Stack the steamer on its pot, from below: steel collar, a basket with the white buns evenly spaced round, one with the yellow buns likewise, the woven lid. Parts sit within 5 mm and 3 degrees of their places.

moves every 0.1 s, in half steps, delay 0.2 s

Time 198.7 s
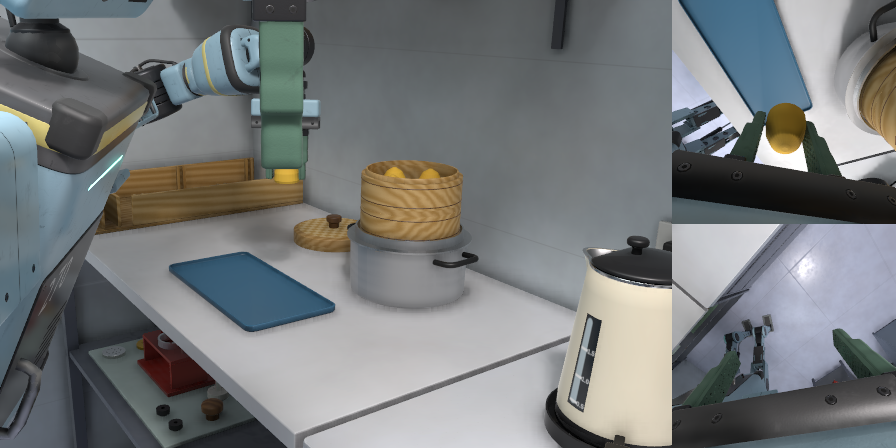C516 R493519359500600499509499400110e435489316 L482564550500599488600500499043e416535588

L595476517501464498500
L599484512501464498500
L600492508501464498500
L602498502501464498500
L603504495501466498500
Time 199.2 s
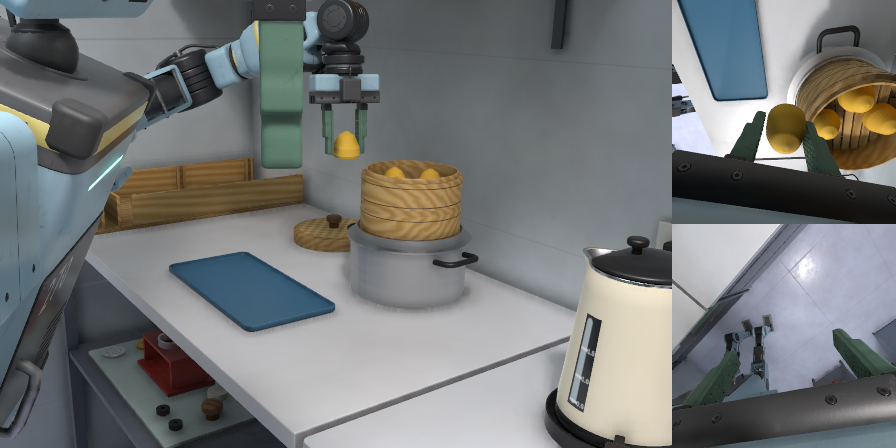C516 R493519359500600499509499400110e435489316 L510556556503599489593501536043e440527581

L601512488501470498500
L597516484501476498500e576490447
L575522484501486498500e559490454
L553522485501494498500
L528516493
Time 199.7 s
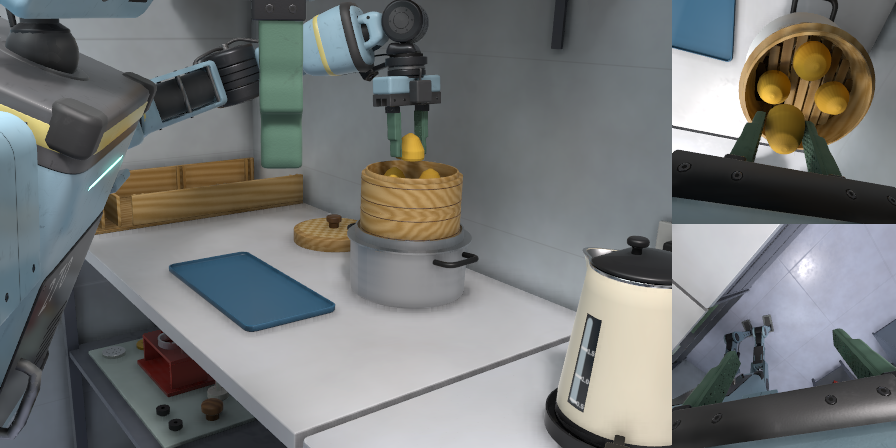C516 R493519359500600499509499400110e435489316 L534557554506599490581501559043e458524570

L510508498
hold
hold
L498524499
L498548499
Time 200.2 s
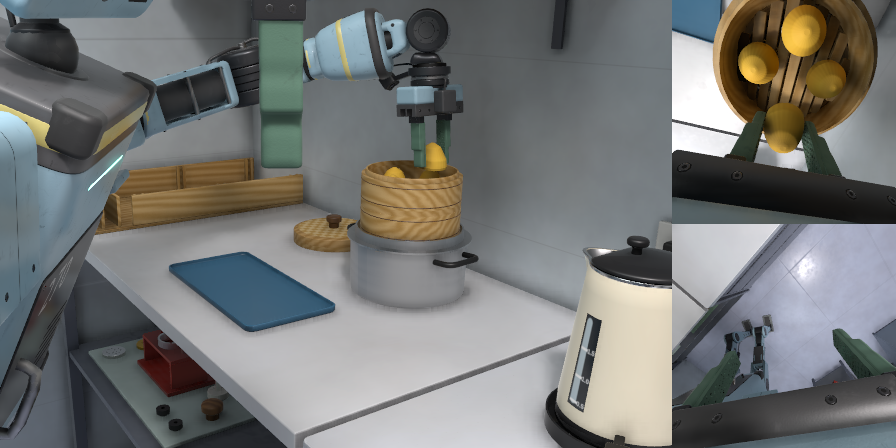C516 R493519359500600499509499400110e435489316 L542560552507599491579500561043e463524565

L500560500
L500558500
L500542500
L500522500500500500517
L500508500
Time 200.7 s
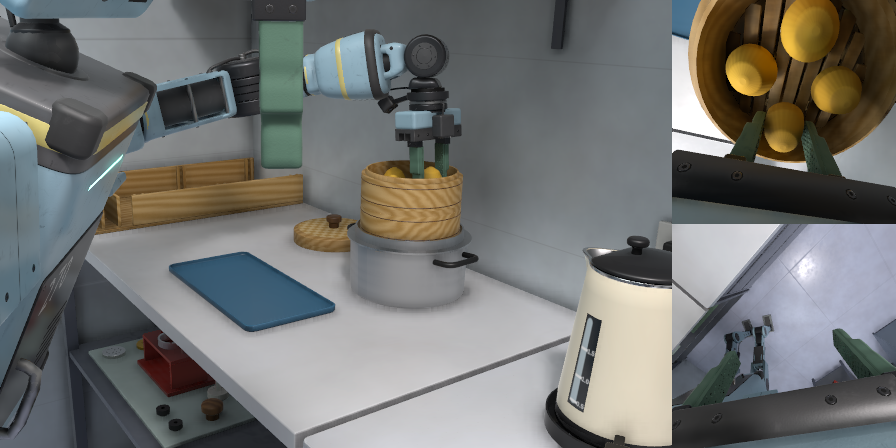C516 R493519359500600499509499400110e435489316 L541571552507599491579500561043e462530567

hold
hold
L500494500
L500468500
L499440502
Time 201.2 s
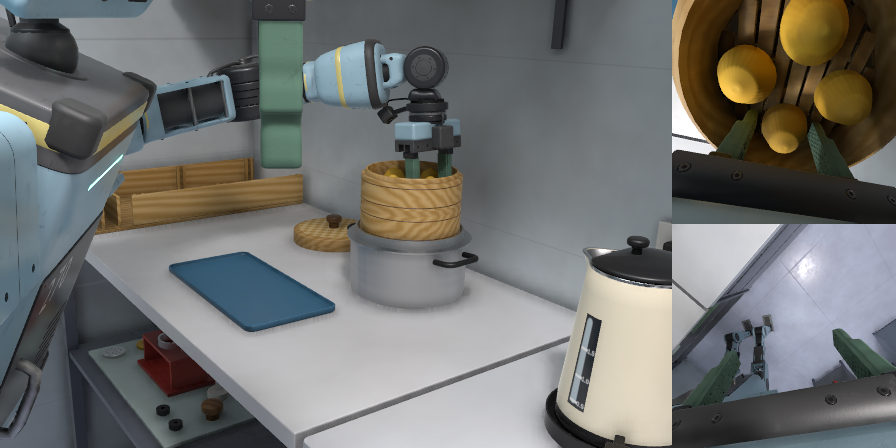C516 R493519359500600499509499400110e435489316 L541574552507599491579500561060e462531568

L492428515
L484434531502500501500e492466501
L467452562505502504500e481474513
L455474588509506508496e473486519
L447490603515510510500e469494523
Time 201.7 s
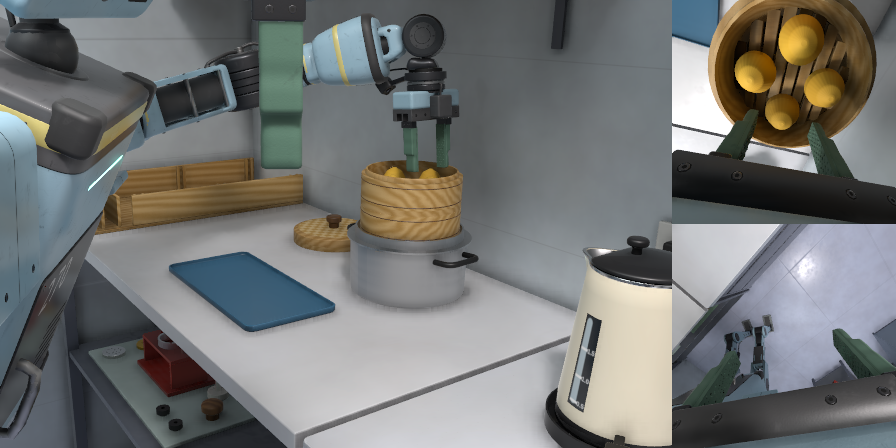C516 R493519359500600499509499400110e435489316 L539559557506599492580500561060e460524568

L446498604516510512500e470496522
L446506604518510513500e469498520
L447514603519510512500
L448520601519510512500
L448528601519510512500
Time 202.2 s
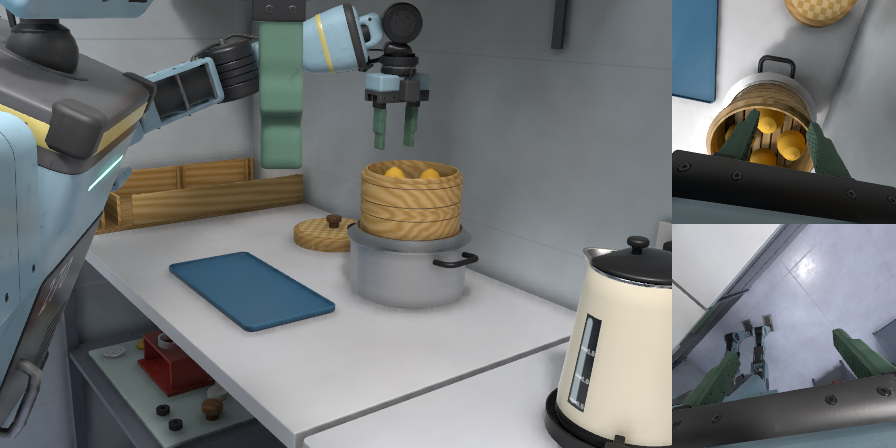C516 R493519359500600499509499400110e435490316 L526557582497600504584500554056e453523573

L450538600519510512500
L451546595519512509500
L456554589519512509500e465520522
L457562585520510510500e469520518
L461572578520510510500e473526516
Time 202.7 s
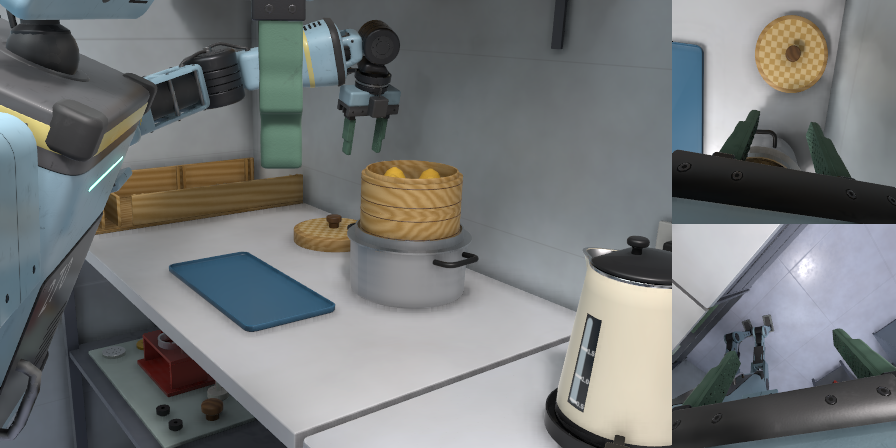C516 R493519359500600499509499400110e435490316 L512566609489597522589500545056e445528579

L466582569519510509500e474530514
L474590557517510507500
L479590545514508505500
L485578532510504501500
L490564520504502501500
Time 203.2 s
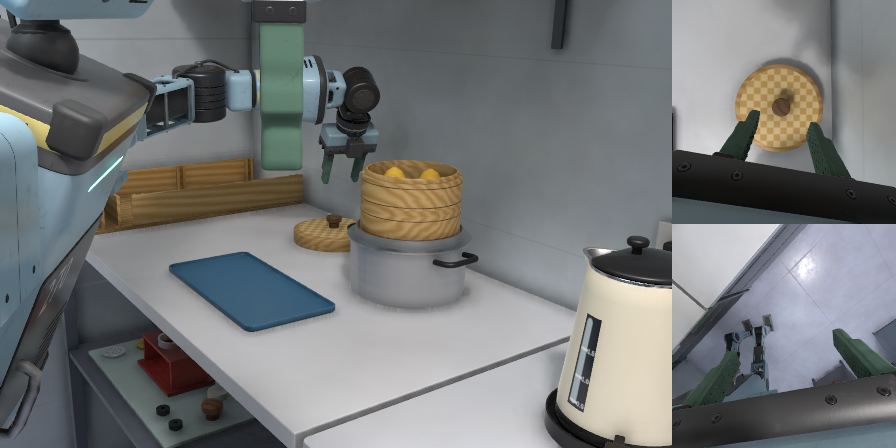C516 R493519359500600499509499400110e435490316 L502587629484590540593500536056e438535583

L496536507
L500512500
hold
hold
hold
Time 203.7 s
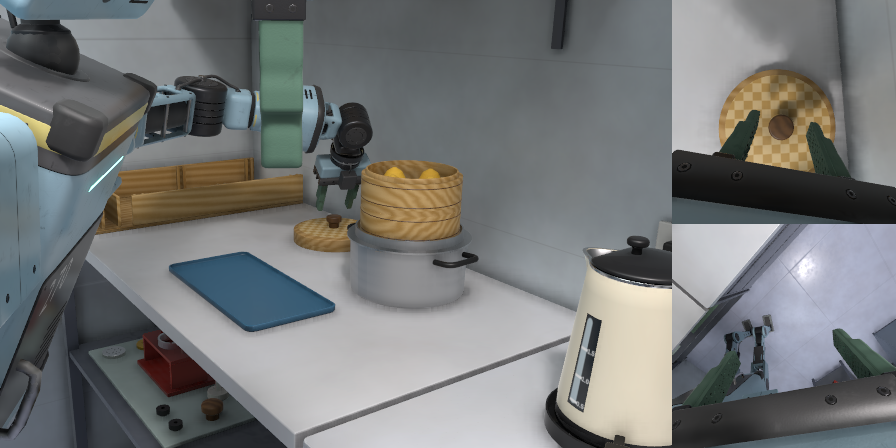C516 R493519359500600499509499400110e435490316 L500600634484588545594500534056e437540583

hold
L500520500
L500538500503500500490
L500542500
L502532501500500500500
L500518500
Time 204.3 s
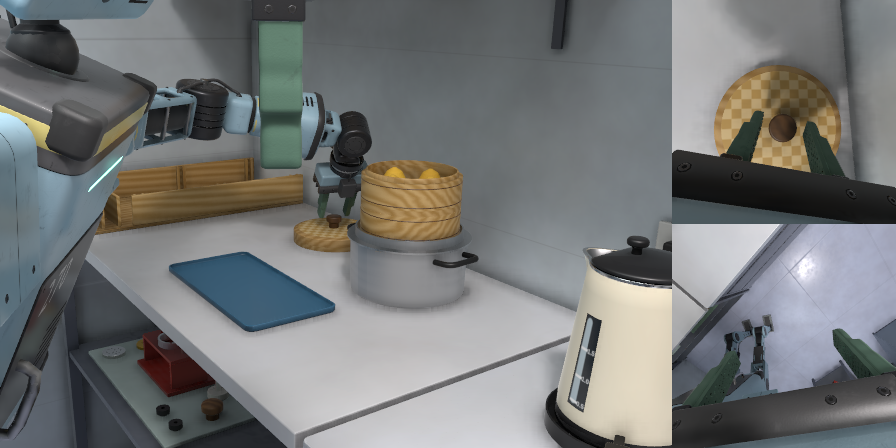C516 R493519359500600499509499400110e435490316 L500606634484588546594500534046e438541583

hold
hold
L499498502500500500460
L499498502500500500460
L500500500500500500462
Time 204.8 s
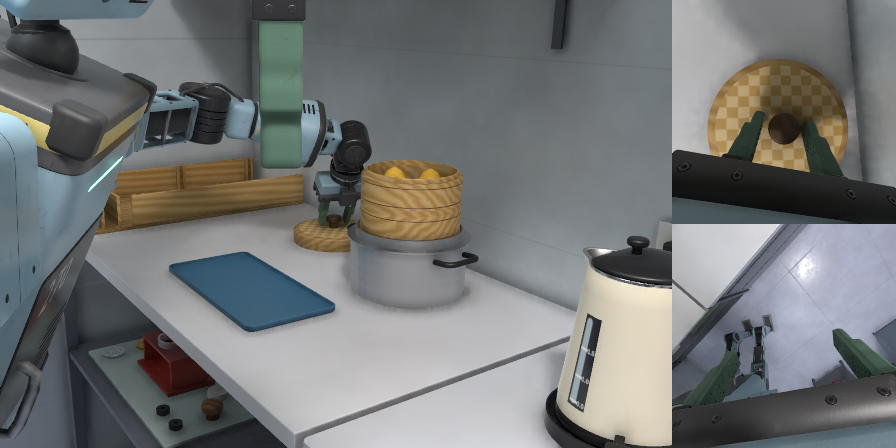C516 R493519359500600499509499400110e435490316 L500609634484588545594500534045e438543583

hold
L500494500
L500466500
L500432500e489472504
L500406500e487462502
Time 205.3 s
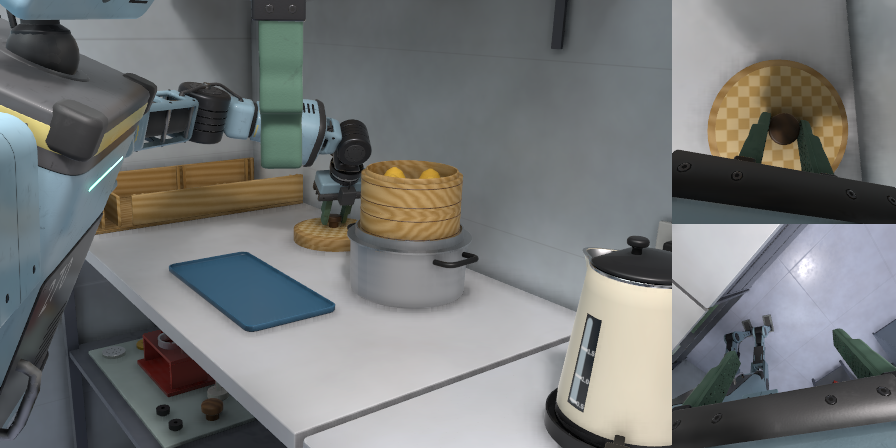C516 R493519359500600499509499400110e435490316 L500606634484588545594500534032e438542583

L501392498
L500388500
L501388498
L506390490500504500500
L513394477500510500500
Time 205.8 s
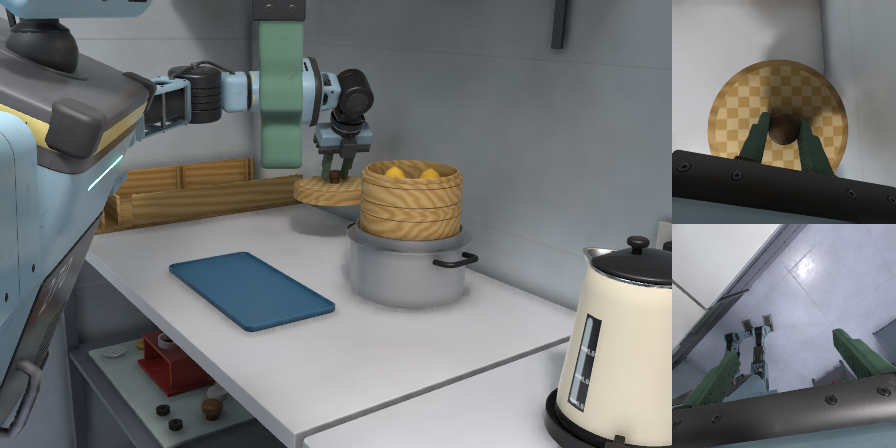C516 R493519359500600499509499400110e435489316 L500578634484588545594500534032e436533583

L523408453502518501500e504464493
L533422433502526501500e502468494
L541438417500532500500e502476494
L547454411500534500500e509482492
L549466405500534500500e514486491
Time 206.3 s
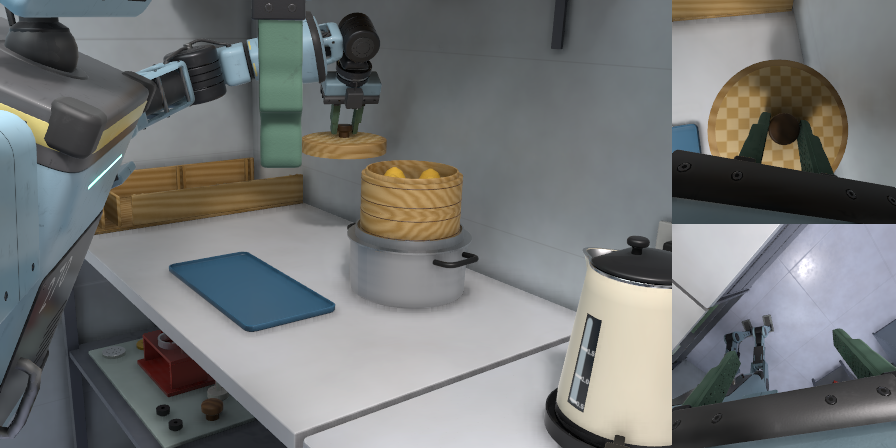C516 R493519359500600499509499400110e435489316 L507554620493588548599500515032e437524582

L549472402500532500500e519482487
L550478400500532500500
L550486398499532502500
L550494398497534500500
L550500398498534499500
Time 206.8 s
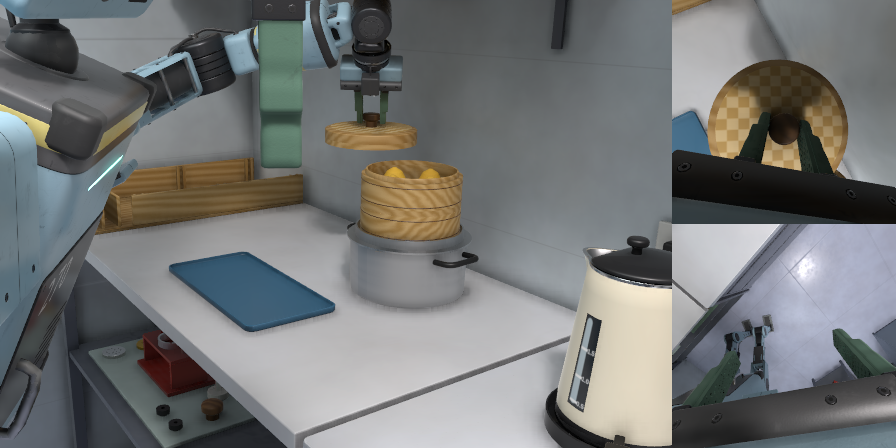C516 R493519359500600499509499400110e435489316 L521547593508587548599500484032e443520578

L549508399500530500500e534488477
L548514403500526500500
L539518420500518500500
L527520442500510500500
L514512469
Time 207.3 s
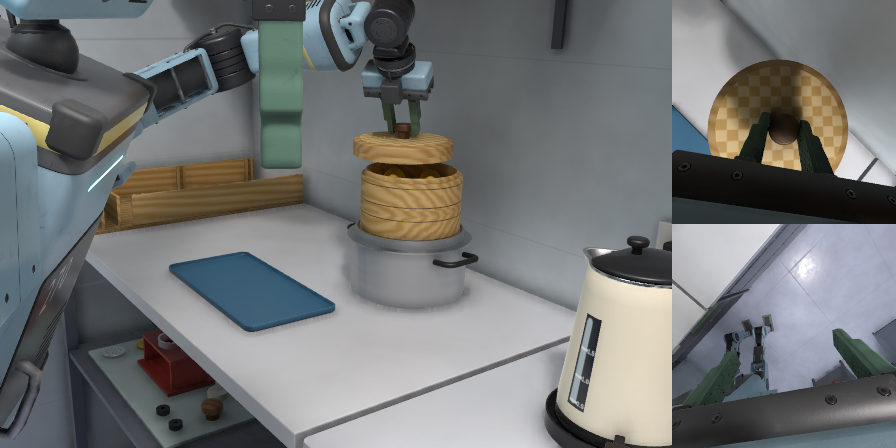C516 R493519359500600499509499400110e435490316 L533550566520588544591500459032e453519572

hold
hold
L500500500
hold
L500504500
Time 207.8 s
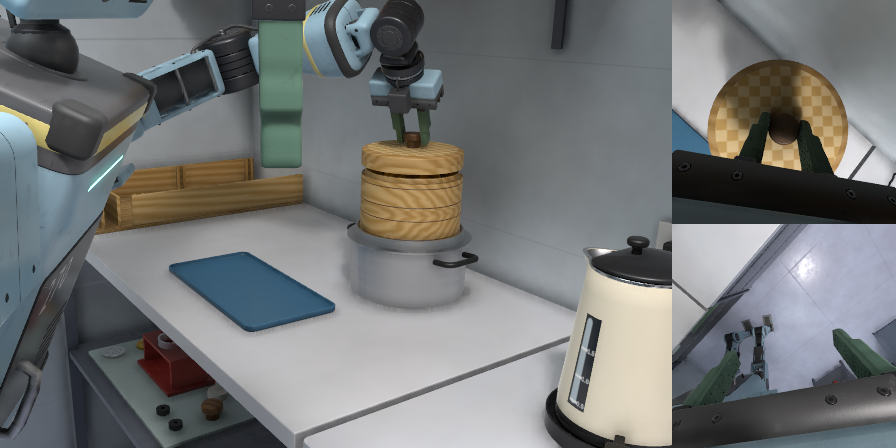C516 R493519359500600499509499400110e435490316 L535551563521588543591500458032e455519570

L500508503497500500500
L500512503
L500512500
L500510500
L500508500
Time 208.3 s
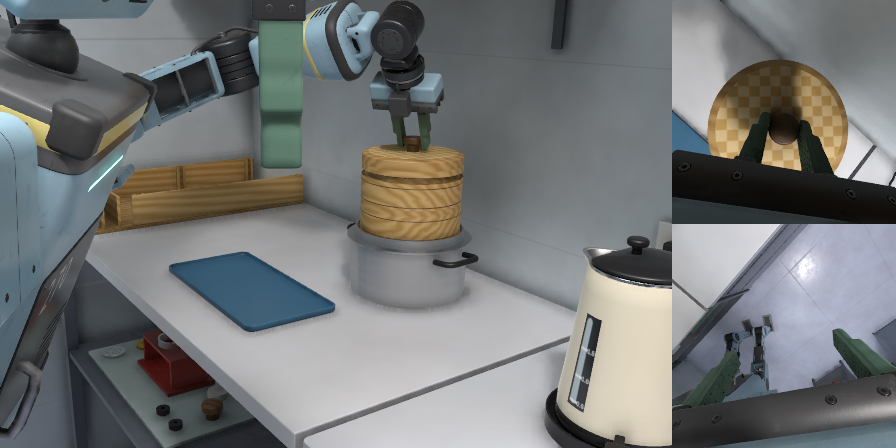C516 R493519359500600499509499400110e435490316 L535554563520588542591499458032e455520571

L500510500
L498510499
L498506499
L500498500
hold
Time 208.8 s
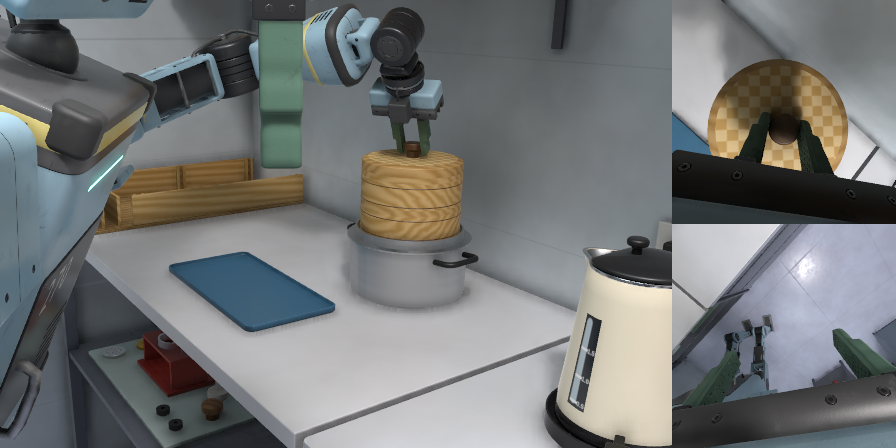C516 R493519359500600499509499400110e435490316 L535556563520588543591500458032e455521571

hold
hold
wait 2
L503482500
L507468504
L516476512
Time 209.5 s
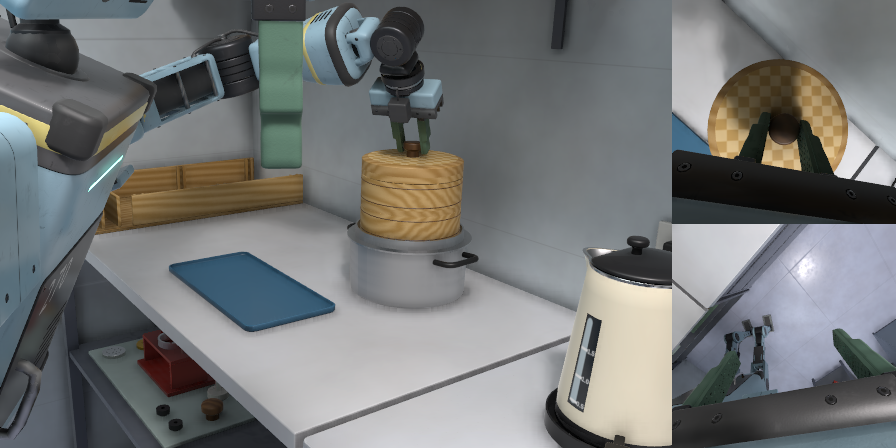C516 R493519359500600499509499400110e435490316 L535556563520588542591499458032e454521571

L522494517
L519502512
hold
hold
hold
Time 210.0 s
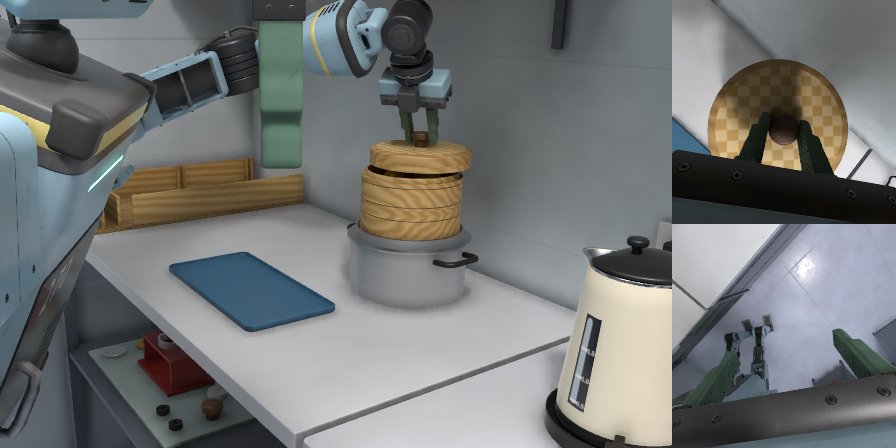C516 R493519359500600499509499400110e435490316 L539552565520588542591500458032e457520569

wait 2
L500498500
L500496500
L500496500
L499498502
L499502502
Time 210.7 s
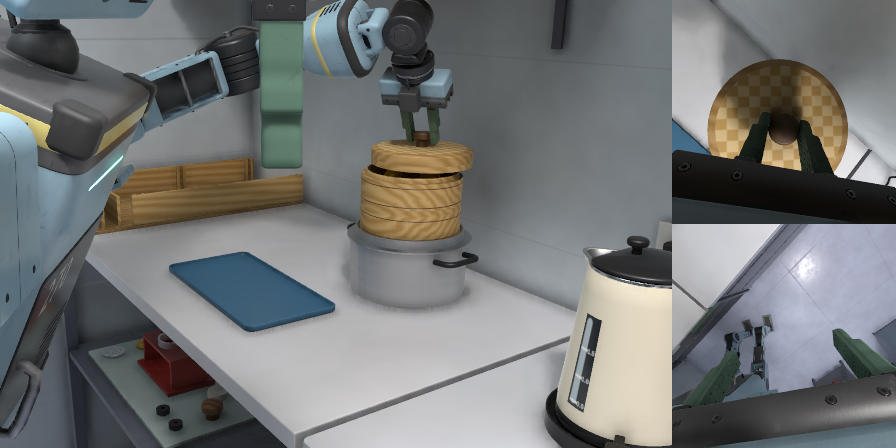C516 R493519359500600499509499400110e435490316 L539551565520588542591499458032e457519569

L500506500
L500510500
L500510500
L500510500
L500510500
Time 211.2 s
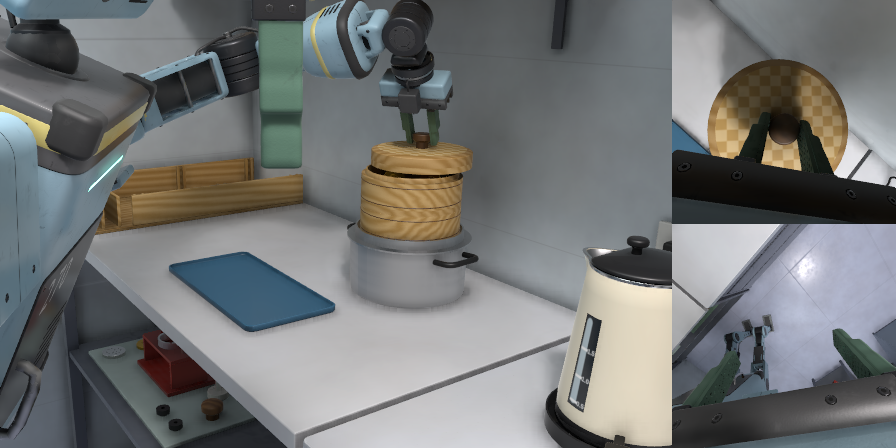C516 R493519359500600499509499400110e435490316 L539553566521588542591499458032e457520569

L500508500
L500500500
hold
hold
hold
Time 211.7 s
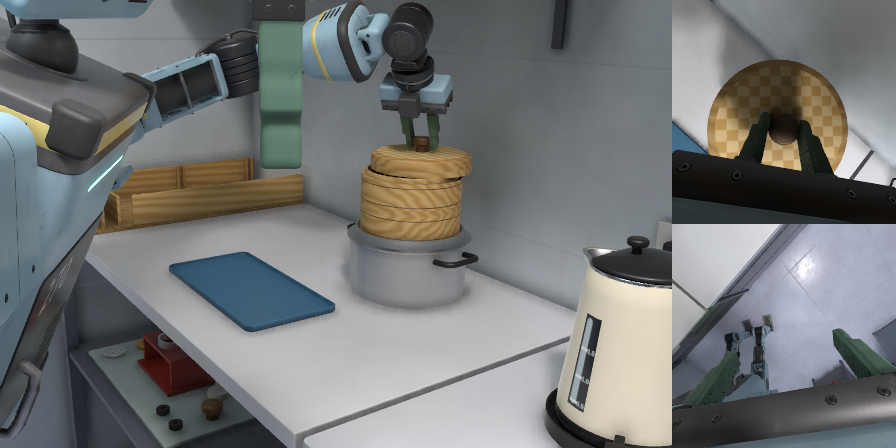C516 R493519359500600499509499400110e435490316 L539554566520588543591500458032e457521569

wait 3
L500498500500500500500
L500496500
hold
hold
L500500500
L500506500
L500510500
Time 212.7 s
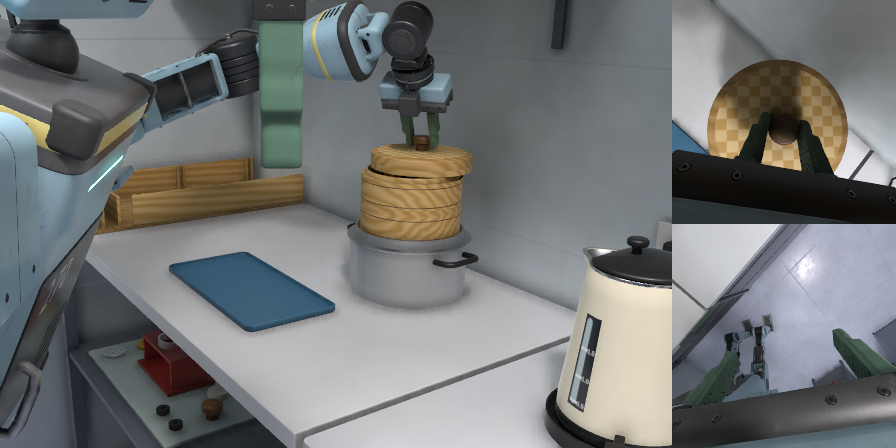C516 R493519359500600499509499400110e435490316 L539553566520588542591500458032e457521569

L500510500
L500500500
hold
hold
hold
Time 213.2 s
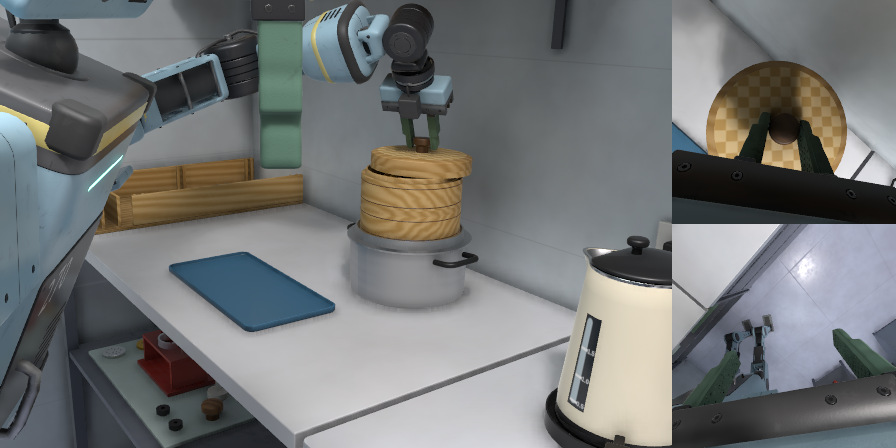C516 R493519359500600499509499400110e435490316 L539554566520588543590500457033e457521569

hold
hold
L500490500
L498482499
L488484489503500497500
L479494484504500495500
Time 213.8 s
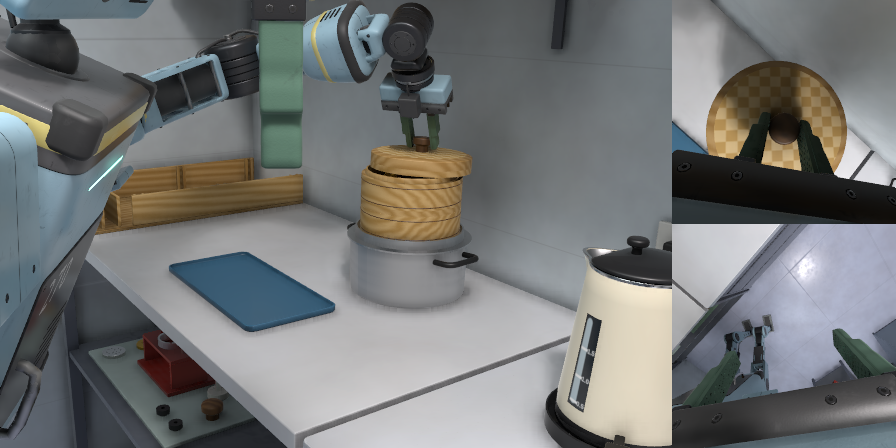C516 R493519359500600499509499400110e435490316 L539553566520588543591500458032e457521569

L478500486504500495500
L485500490503500497500
L494500495
hold
hold
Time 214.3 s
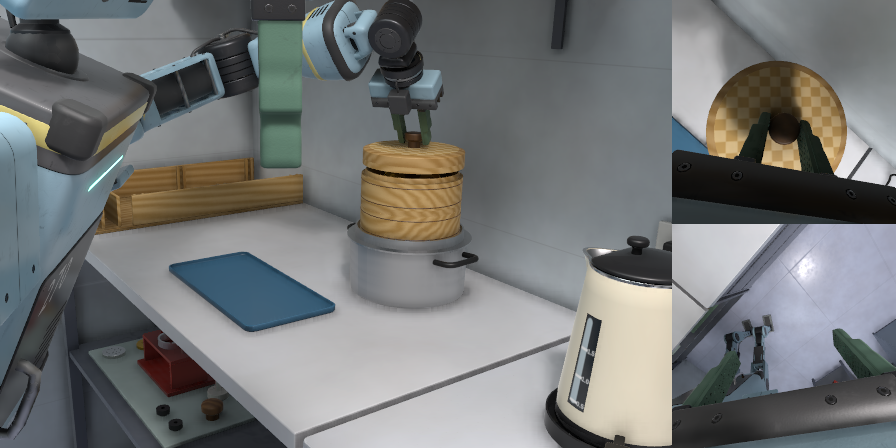C516 R493519359500600499509499400110e435490316 L535551563523586545590498457032e454521571

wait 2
L500504500
L500508500
L500510500
L498510499
L498512499
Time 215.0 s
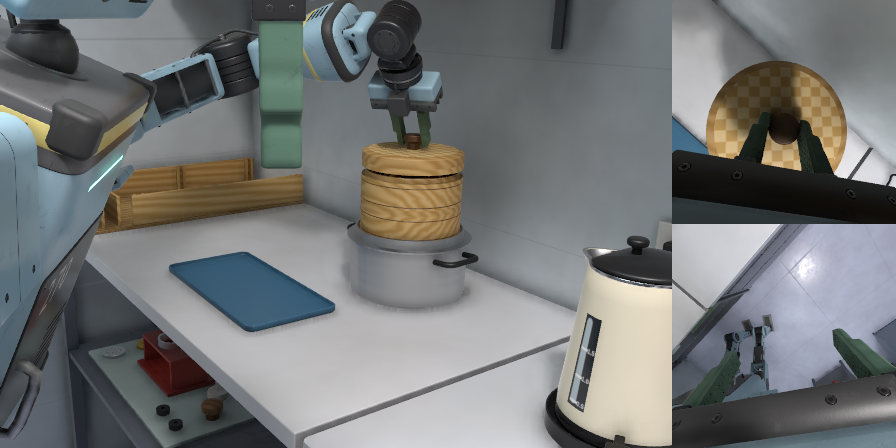C516 R493519359500600499509499400110e435490316 L535553563523586545590498457032e454521571

L500510500
L500510500
L500510500
hold
hold
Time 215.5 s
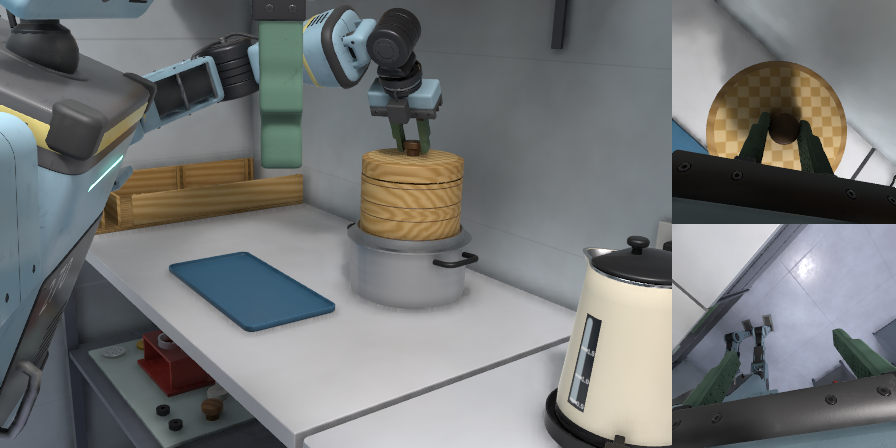C516 R493519359500600499509499400110e435490316 L535555562523586545590498457032e454522572

L500500500
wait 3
L500502500500500500527
L500498500
L499476502
L492452506500500500540
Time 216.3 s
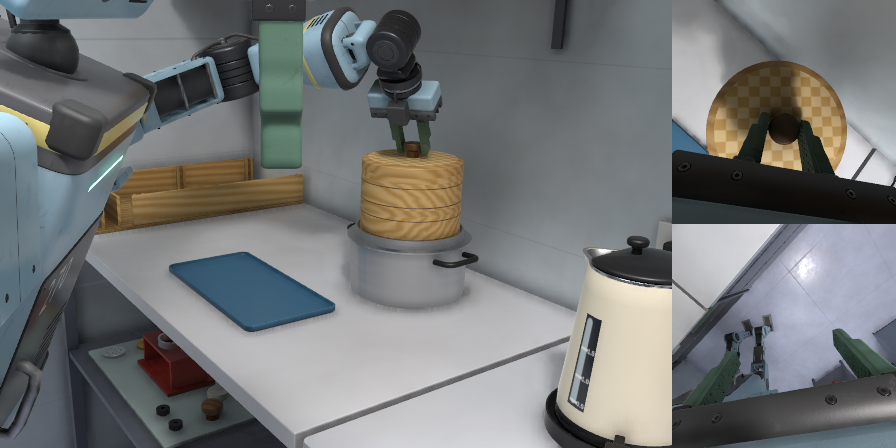C516 R493519359500600499509499400110e435490316 L535556562523586545590498457048e454523572

L465452522500500500540
L435468544500500500536
L416484559502500501500
L409494564
L408500563e411520541
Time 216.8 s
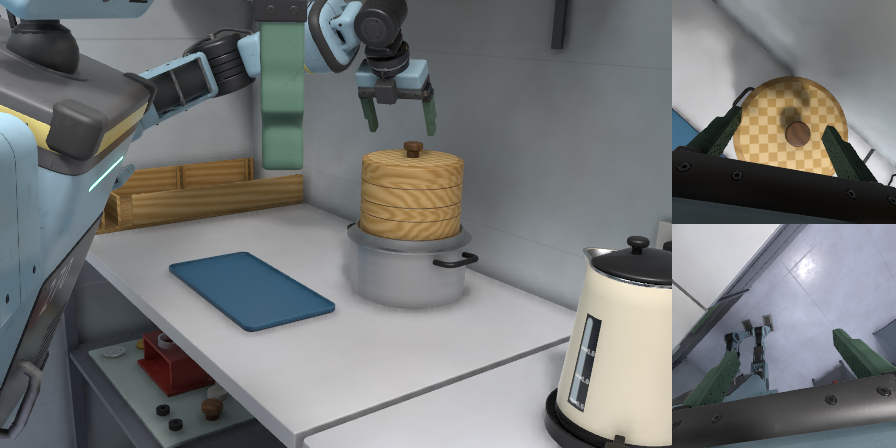C516 R493519359500600499509500400110e435490316 L525546569523586545590498457109e444522578

L408502563500500503500
L409504561
L413506559
L427504550
L447502536
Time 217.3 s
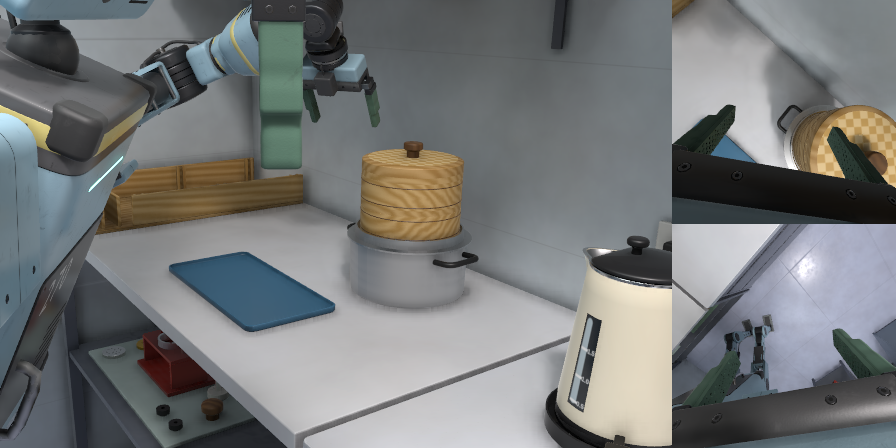C516 R493519359500600499509500400110e435490316 L501547586523586546590499457109e419530587

L473500519
L492500506
hold
hold
hold
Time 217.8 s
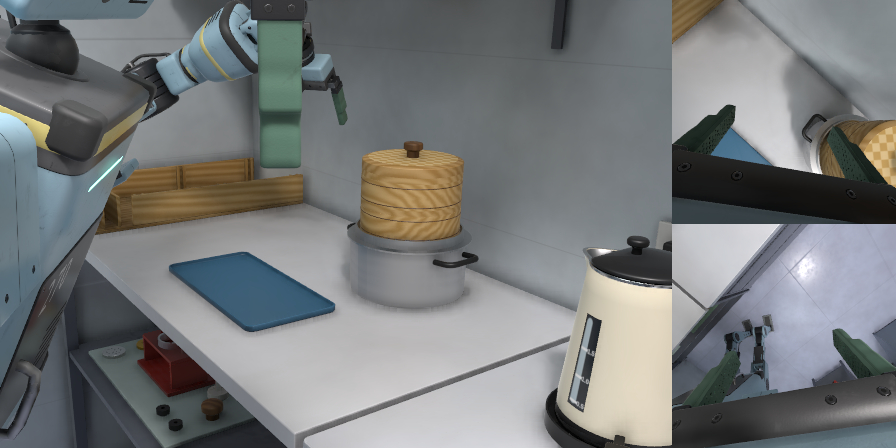C516 R493519359500600499509499400110e435490316 L491547593523586546590499457109e412534588

hold
hold
hold
hold
hold
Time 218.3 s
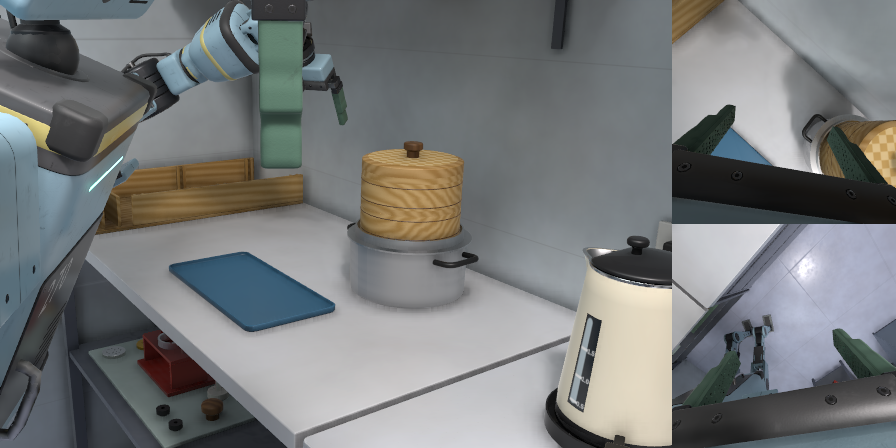C516 R493519359500600499509499400110e435490316 L491547593522586546590500457109e412534588

hold
hold
hold
hold
hold
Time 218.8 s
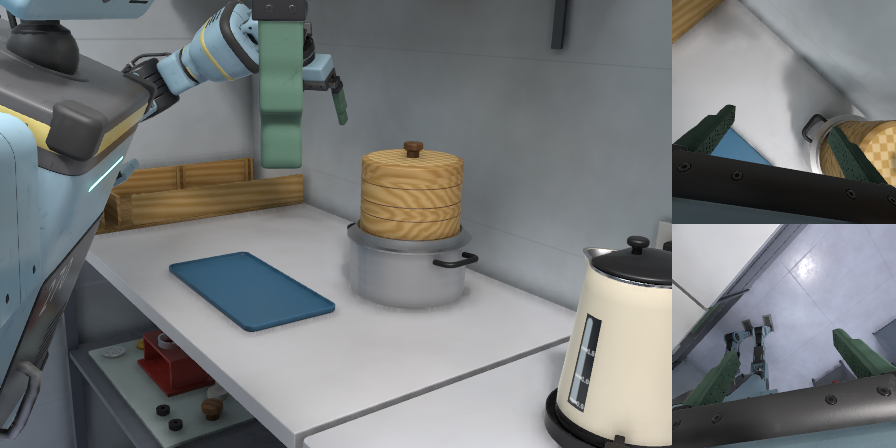C516 R493519359500600499509499400110e435490316 L491547593522586546590500457109e412534588

done
